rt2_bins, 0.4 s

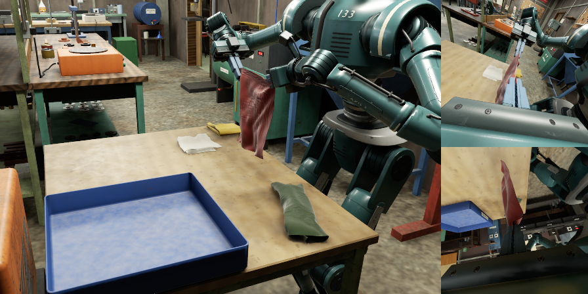R 328 -148 269, -4 74 -67, -100 -5 1, 2. L 333 55 301, -1 -96 -29, -99 -4 16, 2. Base. Camera 873 958 518, -37 -85 -37, -92 40 2

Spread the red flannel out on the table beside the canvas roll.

0 122 124 144 110 127 120 248 120 132 121 125 128 153 248 128 128 128
